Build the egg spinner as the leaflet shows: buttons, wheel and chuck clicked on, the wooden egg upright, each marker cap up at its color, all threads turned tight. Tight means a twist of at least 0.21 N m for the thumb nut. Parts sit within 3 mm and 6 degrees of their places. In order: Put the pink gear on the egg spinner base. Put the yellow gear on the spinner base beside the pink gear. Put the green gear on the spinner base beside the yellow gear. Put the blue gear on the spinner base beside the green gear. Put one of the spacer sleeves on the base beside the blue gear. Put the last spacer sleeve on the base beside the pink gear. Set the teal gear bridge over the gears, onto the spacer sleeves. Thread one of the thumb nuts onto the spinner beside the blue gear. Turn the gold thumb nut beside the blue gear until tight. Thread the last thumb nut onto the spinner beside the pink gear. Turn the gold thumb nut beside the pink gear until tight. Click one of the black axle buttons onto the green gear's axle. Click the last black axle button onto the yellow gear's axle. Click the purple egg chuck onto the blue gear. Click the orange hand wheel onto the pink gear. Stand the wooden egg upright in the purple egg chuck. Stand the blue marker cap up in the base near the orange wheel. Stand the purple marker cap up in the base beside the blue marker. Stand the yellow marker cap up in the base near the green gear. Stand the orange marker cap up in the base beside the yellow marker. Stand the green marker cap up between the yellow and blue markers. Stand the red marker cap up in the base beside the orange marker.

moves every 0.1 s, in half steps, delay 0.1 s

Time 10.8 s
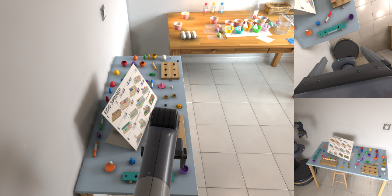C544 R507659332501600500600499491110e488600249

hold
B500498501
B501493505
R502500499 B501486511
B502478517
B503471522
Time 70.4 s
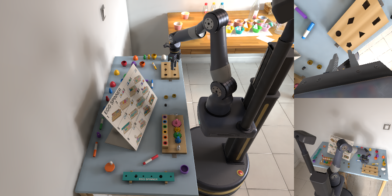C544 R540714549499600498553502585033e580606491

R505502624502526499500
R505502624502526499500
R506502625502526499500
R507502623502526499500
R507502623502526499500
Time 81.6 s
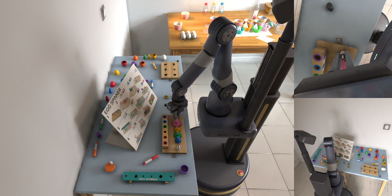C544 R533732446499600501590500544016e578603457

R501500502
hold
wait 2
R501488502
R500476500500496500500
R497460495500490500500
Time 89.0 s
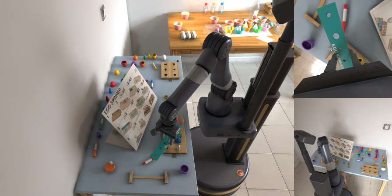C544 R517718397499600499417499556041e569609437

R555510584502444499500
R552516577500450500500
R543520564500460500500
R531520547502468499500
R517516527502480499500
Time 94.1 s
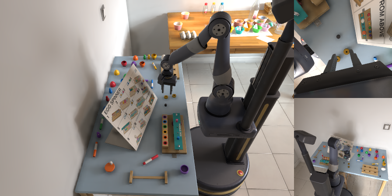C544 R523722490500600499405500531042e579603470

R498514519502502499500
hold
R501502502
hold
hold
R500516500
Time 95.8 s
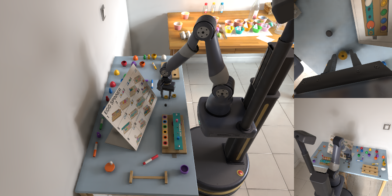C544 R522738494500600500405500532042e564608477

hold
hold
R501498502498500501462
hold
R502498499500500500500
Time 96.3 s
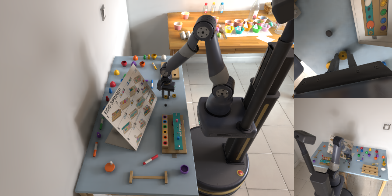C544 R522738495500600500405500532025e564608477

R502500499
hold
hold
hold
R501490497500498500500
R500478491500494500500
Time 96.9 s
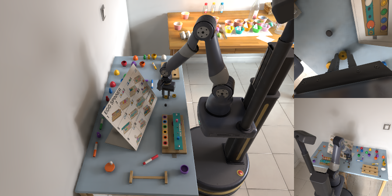C544 R522738494500600500405500531025e564608477

R502462477500482500500
R504448463500470500500
R505438445500458500500
R507434430500450500500
R507444417498444501500
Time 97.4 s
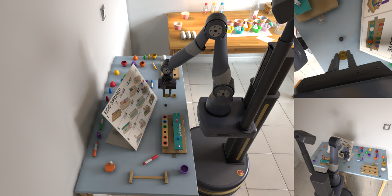C544 R522725484500600501400500505025e575604470

R509458407497440499500
R509474403499438498500
R510488396497438499500
R511496391497440499500
R510500389498440501500
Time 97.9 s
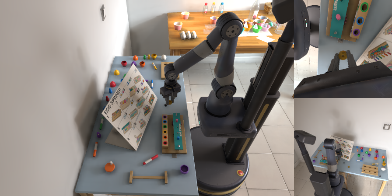C544 R525716458500600501413500450025e587601462

R509500392498440501500
R509500392497440499500
R510500389497440499500
R510502389497438499500
R510504389497438499500
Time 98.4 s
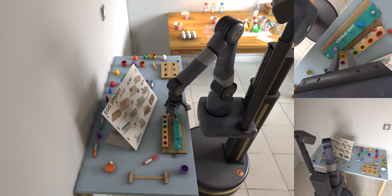C544 R527716427500600501454501411025e585601456

R509506392497440499500
R508512395499442498500
R508518404500446500500
R506522420498454501500
R506522442497466499500
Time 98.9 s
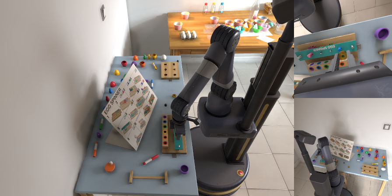C544 R529719399500600501507501400025e577605443

R503520465497480499500
R501514484498492501500
hold
R500500500
hold
R501500502
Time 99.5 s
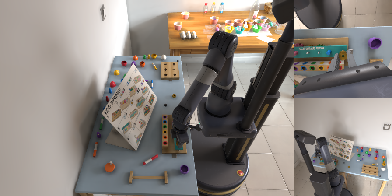C544 R530723392500600500520500402025e574608436

hold
R501500502499498498500
R501502502
R501506502501500497500
R501508502
R501508502
R501508502
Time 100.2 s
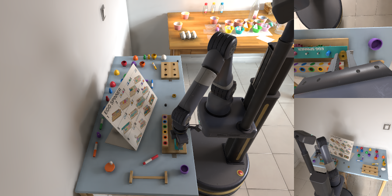C544 R530725392502600501520500402025e573608435

R501508502
R501504502
hold
hold
R501500502500546500500
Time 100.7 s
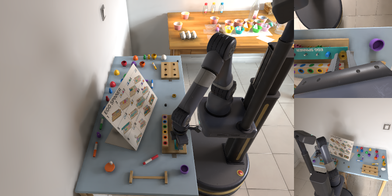C544 R530726392501600501520500402025e572609435

R501500502501594502500
R501500502503612501500
R501500502503610501500
R501500502503610501500
R500500500504612500500
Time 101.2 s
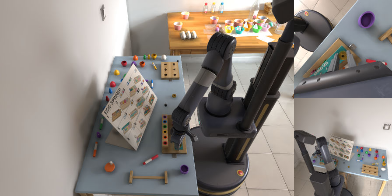C544 R530727392501600499438500421025e572609435

R500500500504612500500
R500500500504610498500
R500500500502610499500
R500500500502612499500
R500500500502612499500
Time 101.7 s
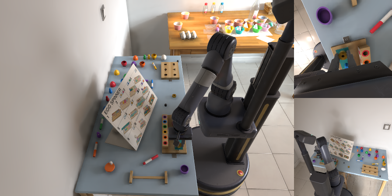C544 R530727392501600500401501515025e572609435

R500500500502610499500
R498500501502610499500
R498500501502612499500
R498500501504612500500
R498500501504612500500
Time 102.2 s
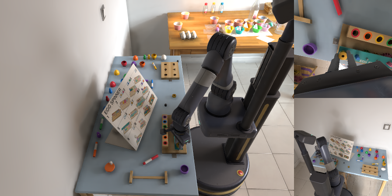C544 R530727392501600500464501593025e572609435

R498500501503612501500
R498500501503610501500
R498500501503612501500
R498500501504612500500
R499500503504612500500
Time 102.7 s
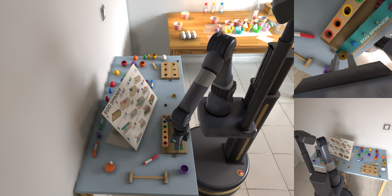C544 R530727392501600499564500577025e572609435

R499500503504612500500
R499500503504612500500
R499500503504610500500
R499500503503610501500
R499500503503604501512
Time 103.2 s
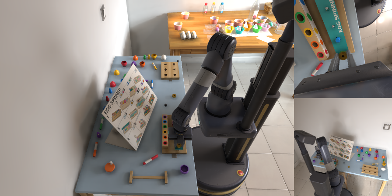C544 R530727392501600500599499483025e572609435

R499500503502566499500
R501500502502522499500
hold
hold
R501500502500500500500
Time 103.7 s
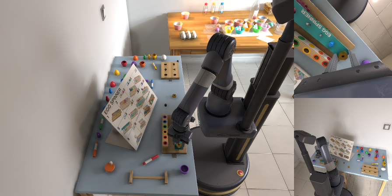C544 R530727392501600500584499446037e572609435

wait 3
R501498502499500503500
R501498502499492503500
R501498502499450503500
R501498502498406501500
R501498502500386500500
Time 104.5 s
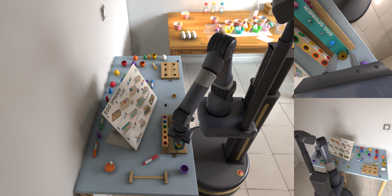C544 R530727392500600500592500460037e573609435

R499500503500382500500
R501500502500382500500
R501500502500382500500
R501498502499382498500
R501498502499382498500
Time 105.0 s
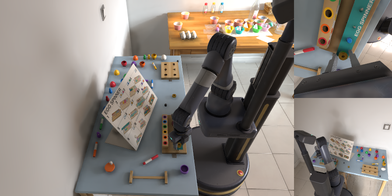C544 R530727392499600500577500564037e573609435

R501498502498380501500
R501500502498382501500
R501500502500382500500
R501498502500382500500
R501498502500382500500
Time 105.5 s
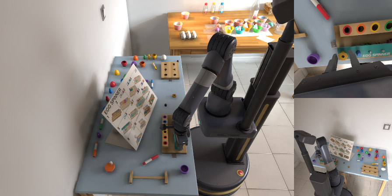C544 R530727392500600500476500597037e573609435

R501498502500382500500
R501500502500382500500
R501500502500382500500
R501498502500382500500
R501498502500382500500
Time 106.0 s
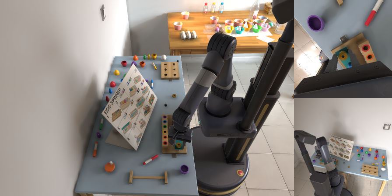C544 R530727392500600500402500520037e573609435

R501498502500380500500
R499500503500382500500
R499500503500382500500
R501498502500382500500
R501498502498382501500
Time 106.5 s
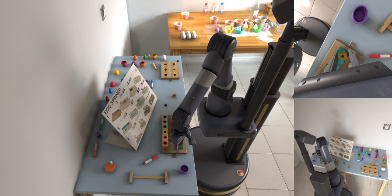C544 R530727392500600500439500420037e572609435

R501498502497382499500
R501498502500380500500
R501500502500388500482
R501500502500430500500
hold
